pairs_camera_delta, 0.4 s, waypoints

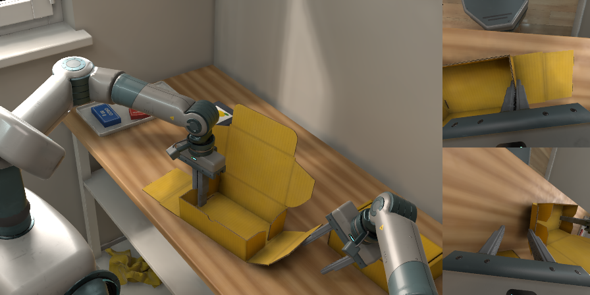R 219 243 1318, -43 45 79, -54 -82 17, 64. L -55 139 1539, -3 81 59, -74 -41 53, 3. Base. Camera 1034, 3 -81 -59

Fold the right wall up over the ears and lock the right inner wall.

R: position x=-55 y=-60 z=+21 rotation rx=+0.8 ry=-0.9 rz=-1.6 grip=+1 | L: position x=-1 y=+12 z=+9 rotation rx=-0.3 ry=+0.1 rz=-0.1 grip=-3 | base forward=+0 left=+0 turn_left=+0.0
